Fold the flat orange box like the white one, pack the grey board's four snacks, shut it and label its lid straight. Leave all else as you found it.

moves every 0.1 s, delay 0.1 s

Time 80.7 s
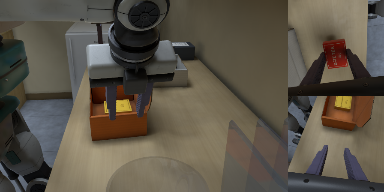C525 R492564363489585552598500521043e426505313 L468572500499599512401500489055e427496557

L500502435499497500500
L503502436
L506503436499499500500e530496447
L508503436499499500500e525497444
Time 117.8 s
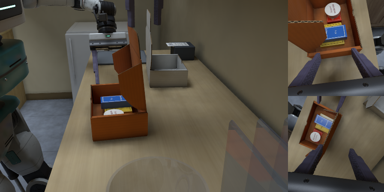C525 R501533433499600499589501545070e450476380 L474585456510584447402501482083e430524557

R486520496499508507500
R483528494498511506500
R480538493498515504500
R482544493498515502500
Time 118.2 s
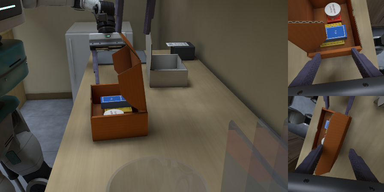C525 R492539430487599497594513532070e451478378 L474585456510584447402501482083e430524557

R485540494499512501497e502504483
R485538496499507501500e501504487
R484537497e501505488
R483534497501501496497
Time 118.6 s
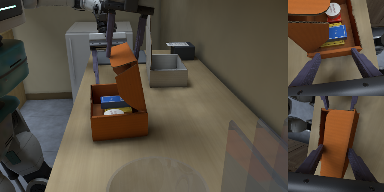C525 R486554428484599497597516518067e452480370 L474585456510584447402500482083e430524557

R483530496501500491500
R485525496502500486497
R488522497503500484500
R491519497503500483497
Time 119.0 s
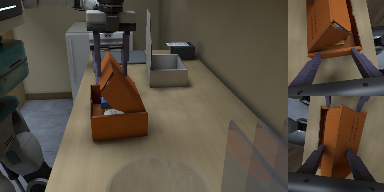C525 R477567426500600500598500518063e449478362 L474585456510584447402500482083e430524557

R493517498503500482500
R494517498503500483500
R496516498503500485490e491484509
R498510499501500492490
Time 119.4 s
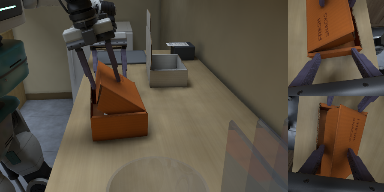C525 R473574425527596505595473517058e444471359 L474585456510584447402500482083e430524557

R502505500500500498507
hold
hold
R501500500500500500500 L501501500500500500500
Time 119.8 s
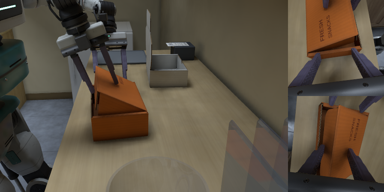C525 R472576425531595506593468517062e442469361 L474585456510584447402500482083e430524557

hold
hold
hold
hold
R505501501 L500506500501500501500
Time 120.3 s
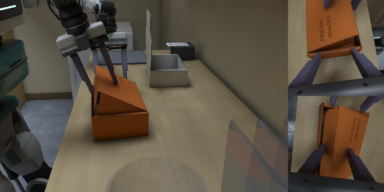C525 R472576425531595506593468517062e442469360 L474585456510584447402500482083e430524557

R507502501 L500509500502500501500
R506502501500501499500 L499511501
hold
hold
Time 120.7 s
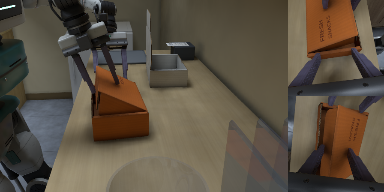C525 R473576425531595506593468517062e443469361 L474585456510584447402500482083e431524557

R503508499501500493500
R502513499502499488500e502500509
R501510499501499494500e504503504
R501505499499500504503
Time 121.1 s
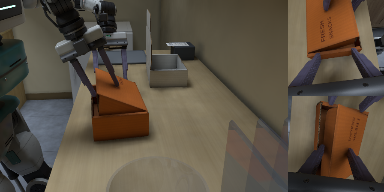C525 R473579425540592507590460517062e443469363 L474585456510584446402500482083e430524557

R501504500498500510500
R500505500498500511507
R499507499497500514500
R498508499497500517500 L499508502
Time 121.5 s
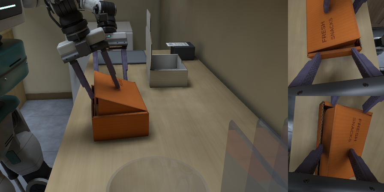C525 R473580425531595506593469518070e444471362 L474585456510584446402500482083e430524557

R497510499497500516500 L498494508
R497511499498500514506 L498479517503500500488
R497511499498500512500 L502473535505499495500
R498510500498500510500 L504480554510499490476
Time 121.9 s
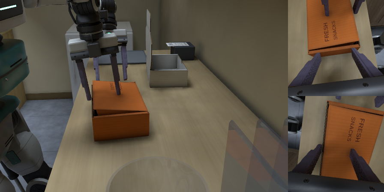C525 R471583425510600502598490518076e449478361 L474581459510585448402501482083e428522559

R498508500 L506485562511498488500
R499501499500500502494 L507487563511498488472
R503484496501500502500 L507488564511498489500
R509467490503500502470 L507489564511498489495
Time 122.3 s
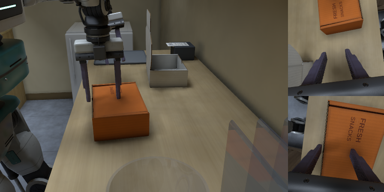C525 R471585425502600500598498518076e451481361 L476574485526589461404520481049e412518569

R520469480508500502500e486499462 L507491563511498489500
R529484469512500503468e487513453 L506494563510498490500
R535494464514500503500e488523453 L507496563509498491500
R535497464514500502475 L507498564509498491500
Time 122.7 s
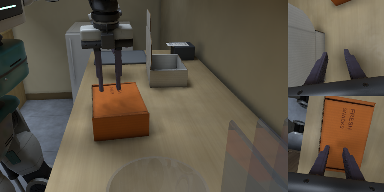C525 R479574416498599511598500518025e446482346 L478570513541588476409538482044e392517575

R535497464513500502500 L505500565508498491500
R533497466512500502500 L505500565508498491497
R520499479508500501500e497513489 L506500564508498492500e470502498
R507500493e499503497 L506500564508498492497
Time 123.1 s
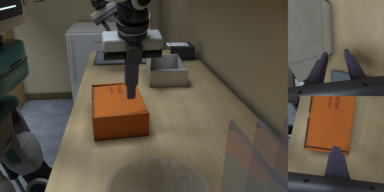C525 R494572401494595532598500518000e442494332 L481569541554583488416552486044e374516576

L507500565508498491497
L510501564508498492500
L519502560507499492500
L530503555507499493500
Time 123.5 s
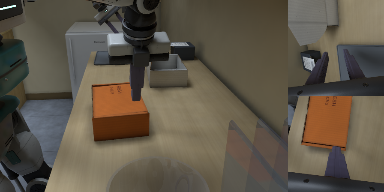C525 R496572399495594534598499518000e441495331 L484569569564577499423563490041e366516574

L542505545505499495500
L552506534504499496500
L560507523
L563507515501499499500
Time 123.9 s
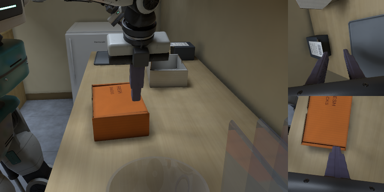C525 R496572399495594534598499518000e441495331 L501571589570572504429570495041e380517576

L562507510e566504488
L559507508e564504481
L541503504e546502484
L517502499
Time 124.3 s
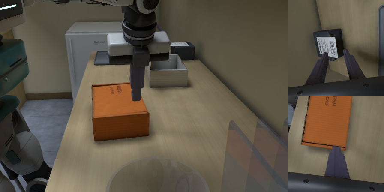C525 R496572399495594534598499518000e442494331 L527574596570571505429570495041e408519571

hold
hold
L501500499
hold
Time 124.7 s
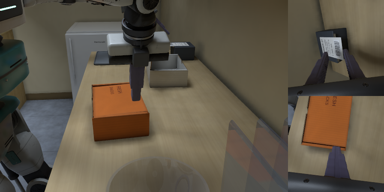C525 R496572399495594534598499518000e441495331 L531574596570571506429571495041e412519569

hold
L500500498
hold
hold
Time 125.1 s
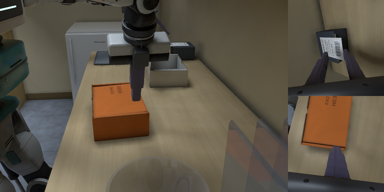C525 R496572399495594534598499518000e441495331 L531574596570571506429571495041e412519569

L506509501
L512518503
L515523503
L514519502500500500469
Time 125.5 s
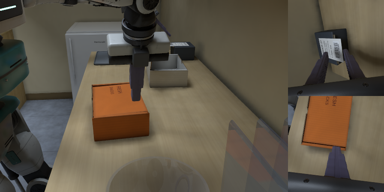C525 R496572399495594534598499518000e441495331 L533578596570571506429570495041e416521567

L509511501
hold
L500499501
hold
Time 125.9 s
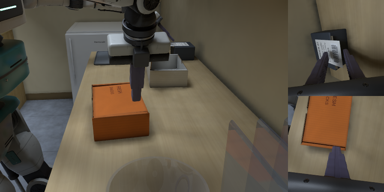C525 R496572399495594534598499518000e441495331 L537583597570571505429570495033e422524564

hold
L500501500500500500490
L500500500
L496510500
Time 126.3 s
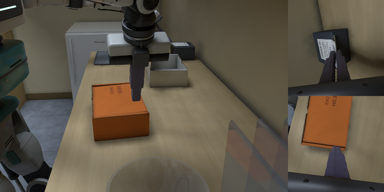C525 R496572399495594534598499518000e441495331 L538580597572569506431572495000e421524564

L497507500
L498503500
L499499500
L500496500
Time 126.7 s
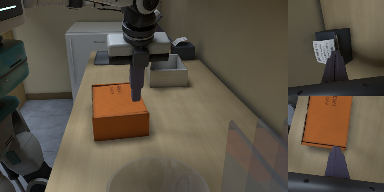C525 R496572399495594534598499518000e441495331 L538580597572569506431572495000e421523564

hold
L500496500
L497486500
L493472500
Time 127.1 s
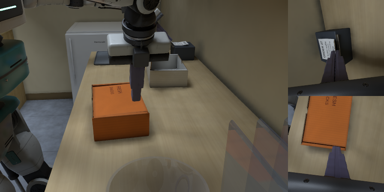C525 R496572399495594534598499518000e441495331 L538579597570571506429571495000e422522563

L488456499
L482448498
L467456498499499502500
L452471498499499505500
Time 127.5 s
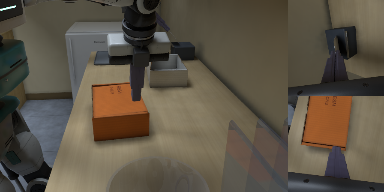C525 R496572399495594534598499518000e441495331 L533562596570571506429571495000e415516568

L442486498499498506500
L438496496499498506500
L437501493499498507500
L439501489498498507500
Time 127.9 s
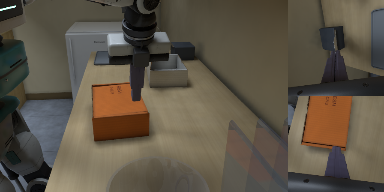C525 R496572399494594534598499518000e441495331 L510554595565576507425565492000e394515575

L443501479498498507500
L450501468499499507500
L463501454499499506500
L477501444499499505500
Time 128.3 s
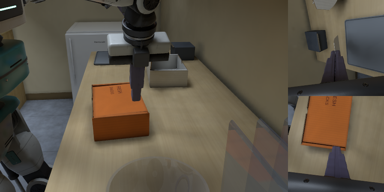C525 R496572399494594534598499518000e441495331 L485554586557581508419558488000e374518576

L488501439
L496501437499500503500
L500501436
L501501436499500502500
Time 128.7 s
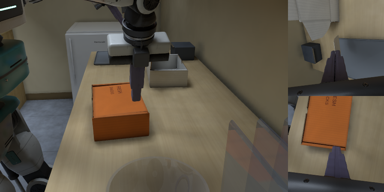C525 R496572399495594534598499518000e441495331 L479553561554584509417554487000e374517575

L501501436
L501501436499500502500e543489496
L501500437e549485492
L502500438499500501500e553483487
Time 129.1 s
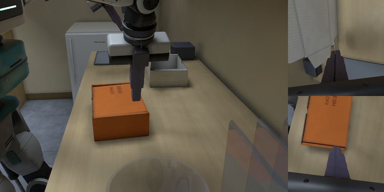C525 R496572399495594534598499518000e442495331 L479554533551585509416552486000e390514575

L502501438499500501500e556482481
L502500437499500501500
L501500437
L501500437499500501500
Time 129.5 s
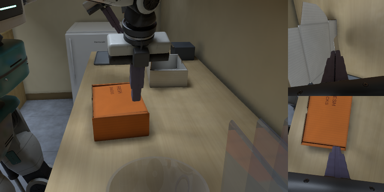C525 R496572399495594534598499518000e442495331 L480554510550586509415551486000e414506567

L502500437
L502500437e548485448
L502500437e541485444
L502500438
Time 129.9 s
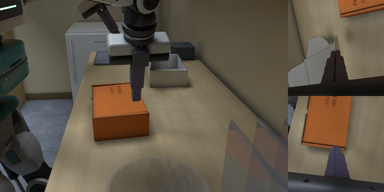C525 R496572399495594534598499518000e442495331 L481554482549587509415550485000e438500547

L502501437
L503501437
L502500437
L502500437
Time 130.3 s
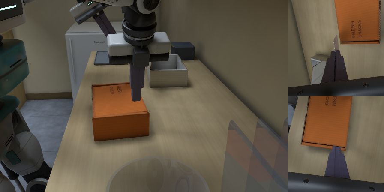C525 R496572399495594534598499518000e442495331 L482554451549587509415550485000e452496520

L503500437
L503501442
L501500464
L501500488
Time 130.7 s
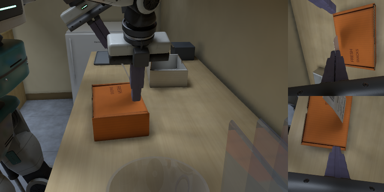C525 R496572399495594534598499518000e442495331 L483554425549587509415550485000e455495494

hold
L501500501
hold
hold
